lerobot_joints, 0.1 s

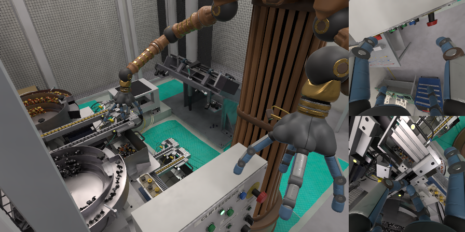R joints 94 65 -111 93 60 -59 -76, 561 -628 378, 23 -2 -97, 8 100 0, 2, tips 0 -11 178, 126 0 171, 1 10 178, -126 0 172. L joints 71 71 -73 123 61 -101 63, 672 413 762, 39 10 -92, -85 -35 -40, 195, tips 0 110 179, 110 0 179, 0 -110 179, -110 0 179. Torso joints 631. Base. Camera 1075 503 1220, -52 -62 -58, -75 66 -5
{"right_j1.pos": 94.2, "right_j2.pos": 65.3, "right_j3.pos": -110.7, "right_j4.pos": 92.9, "right_j5.pos": 59.9, "right_j6.pos": -59.0, "right_j7.pos": -76.4, "right_grip.pos": 1, "right_thumb_x.pos": 0.0, "right_thumb_y.pos": -11.0, "right_thumb_z.pos": 177.9, "right_index_x.pos": 126.3, "right_index_y.pos": 0.0, "right_index_z.pos": 171.2, "right_middle_x.pos": 0.7, "right_middle_y.pos": 10.3, "right_middle_z.pos": 178.2, "right_ring_x.pos": -125.9, "right_ring_y.pos": 0.0, "right_ring_z.pos": 171.7, "left_j1.pos": 71.3, "left_j2.pos": 71.5, "left_j3.pos": -73.2, "left_j4.pos": 123.5, "left_j5.pos": 61.1, "left_j6.pos": -101.0, "left_j7.pos": 63.2, "left_grip.pos": 100, "left_thumb_x.pos": 0.0, "left_thumb_y.pos": 109.8, "left_thumb_z.pos": 178.8, "left_index_x.pos": 109.8, "left_index_y.pos": 0.0, "left_index_z.pos": 178.8, "left_middle_x.pos": 0.0, "left_middle_y.pos": -109.8, "left_middle_z.pos": 178.8, "left_ring_x.pos": -109.8, "left_ring_y.pos": 0.0, "left_ring_z.pos": 178.8, "t1.pos": 630.8, "forward.pos": 0.0, "left.pos": 0.0, "turn_left.pos": 0.0}

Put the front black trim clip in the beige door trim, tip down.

{"right_j1.pos": 94.3, "right_j2.pos": 66.7, "right_j3.pos": -110.5, "right_j4.pos": 94.2, "right_j5.pos": 61.1, "right_j6.pos": -59.5, "right_j7.pos": -75.8, "right_grip.pos": 0, "right_thumb_x.pos": 0.0, "right_thumb_y.pos": -8.4, "right_thumb_z.pos": 176.6, "right_index_x.pos": 126.9, "right_index_y.pos": 0.0, "right_index_z.pos": 171.7, "right_middle_x.pos": 0.0, "right_middle_y.pos": 5.9, "right_middle_z.pos": 175.8, "right_ring_x.pos": -127.1, "right_ring_y.pos": 0.0, "right_ring_z.pos": 171.6, "left_j1.pos": 71.2, "left_j2.pos": 71.6, "left_j3.pos": -73.1, "left_j4.pos": 123.4, "left_j5.pos": 61.2, "left_j6.pos": -101.0, "left_j7.pos": 63.2, "left_grip.pos": 100, "left_thumb_x.pos": 0.0, "left_thumb_y.pos": 109.8, "left_thumb_z.pos": 178.8, "left_index_x.pos": 109.9, "left_index_y.pos": 0.0, "left_index_z.pos": 178.8, "left_middle_x.pos": 0.0, "left_middle_y.pos": -109.9, "left_middle_z.pos": 178.8, "left_ring_x.pos": -109.9, "left_ring_y.pos": 0.0, "left_ring_z.pos": 178.8, "t1.pos": 629.4, "forward.pos": 0.1, "left.pos": 0.0, "turn_left.pos": 0.0}
